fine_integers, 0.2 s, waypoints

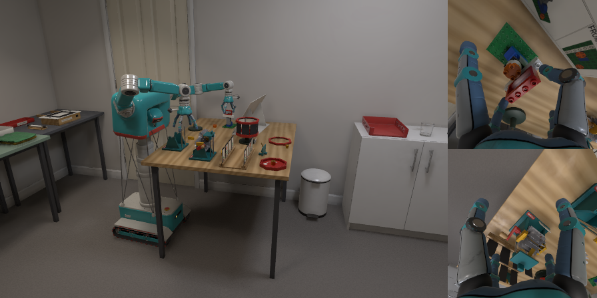R 475 -277 225, -1 0 -100, 0 100 0, 126, tips 0 -73 123, 72 0 123, 0 72 123, -72 0 123. L 484 530 142, 0 0 -100, 99 -11 0, 74, tips 0 43 123, 87 0 116, 0 -44 123, -84 0 117. Base. Camera 1242 -1844 714, -30 89 -34, 95 32 0
47476,-27725,22457,-40,-31356,31,12610,0,-7260,12320,7241,0,12327,0,7242,12326,-7241,0,12326,48444,52977,14237,-23356,-20948,-33,7426,0,4342,12258,8689,0,11603,0,-4425,12286,-8434,0,11710,0,0,0

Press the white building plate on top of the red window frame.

47487,-27797,22419,3,-31405,-1,12610,0,-7253,12323,7235,0,12329,0,7235,12329,-7235,0,12329,48438,53001,14356,-23199,-21116,-7,7653,0,4442,12257,9434,0,11057,0,-4569,12281,-9469,0,10915,-3,5,-3
